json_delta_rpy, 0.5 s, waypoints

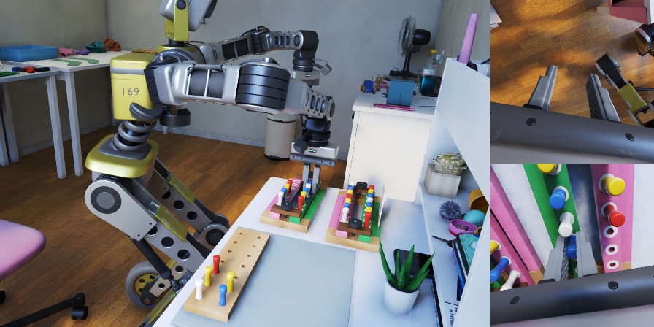R 410 -207 46, 1 0 -100, -92 38 0, 11. L 418 127 181, 0 0 -100, -83 -56 0, 39. Base. Camera 199 -1128 448, 4 94 -35, 100 -2 5

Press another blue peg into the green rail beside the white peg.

{"right": {"position": {"x": 0.0, "y": 0.0, "z": 1.0}, "rotation": {"roll": -0.2, "pitch": 0.2, "yaw": 0.0}, "grip": 0.21}, "left": {"position": {"x": 0.3, "y": -0.1, "z": 0.6}}}
